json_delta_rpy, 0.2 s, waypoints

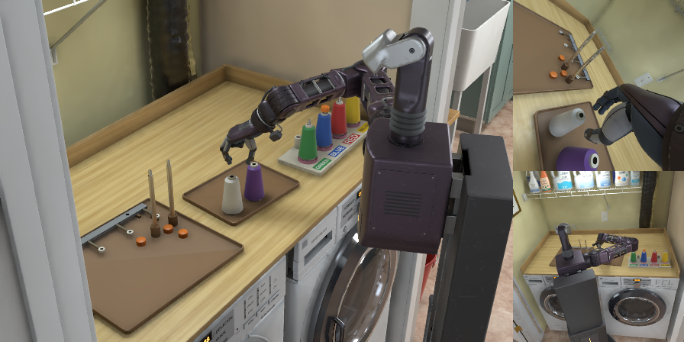R 438 -287 155, 8 -11 -99, 99 9 7, 34, tips 12 16 104, 20 62 105, 5 63 106, -8 33 56, -18 33 50. Base. Camera 107 1213 1054, 16 -84 -52, -98 -19 0

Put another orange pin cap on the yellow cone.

{"arm": {"position": {"x": 57.0, "y": 81.9, "z": -44.9}, "rotation": {"roll": -1.7, "pitch": 0.0, "yaw": 17.8}, "thumb": {"thumb_x": 0.2, "thumb_y": 0.4, "thumb_z": 0.0}, "index": {"index_x": 0.0, "index_y": 0.1, "index_z": 0.0}, "middle": {"middle_x": 0.0, "middle_y": -0.8, "middle_z": 0.0}, "ring": {"ring_x": 0.0, "ring_y": -0.1, "ring_z": 0.0}, "little": {"little_x": 0.2, "little_y": 0.1, "little_z": -0.9}}, "base": {"forward": -0.1, "left": 0.1, "turn_left": 0.0}}
